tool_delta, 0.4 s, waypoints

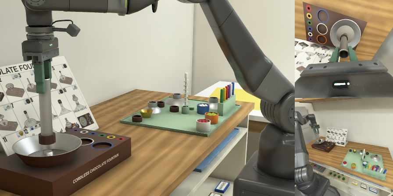R -261 205 970, 0 100 1, -15 1 -99, 29. Base. Camera 1296, 0 23 97, 100 0 0

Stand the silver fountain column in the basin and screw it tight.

R503511514499501498490 B500500500
